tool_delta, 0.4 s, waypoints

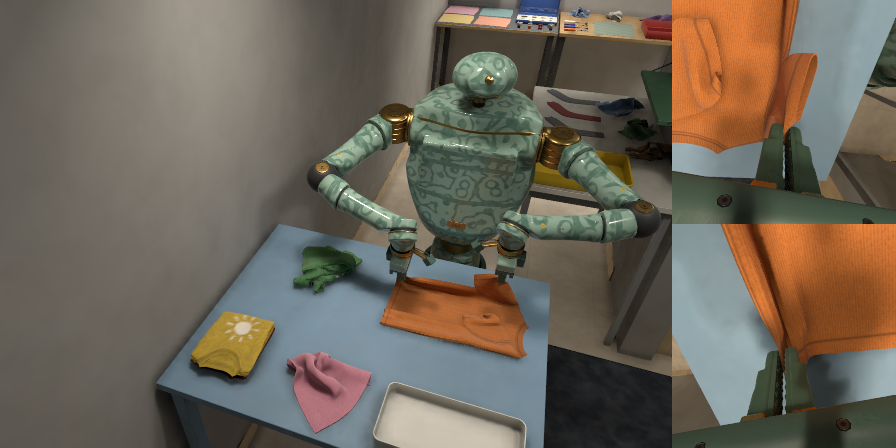R 185 1021 1102, 8 97 22, -35 24 -90, 5. L 453 964 1026, 7 98 18, 34 -19 92, 4. Base. Camera 1072, -1 60 80, 100 2 0

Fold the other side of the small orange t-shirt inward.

R500516495516500500501 L500448489488500500502 B500500500
